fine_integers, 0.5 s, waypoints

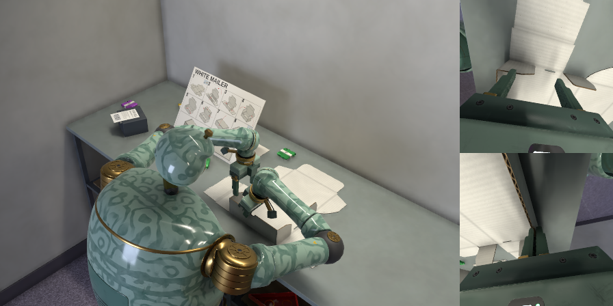R 448 33 879, 2 38 -93, -100 1 -2, 3. L 525 119 900, -2 0 -100, 100 -1 -2, 80. Base. Camera -472 -782 2053, 57 56 -60, 70 -72 -1
44771,3258,87859,-19899,20112,3750,267,52483,11934,89956,-22187,-21999,179,7974,0,0,0

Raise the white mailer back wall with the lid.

44793,3329,87215,-19991,19938,3794,0,59457,12106,91894,-22245,-22095,3,7965,5,-11,2
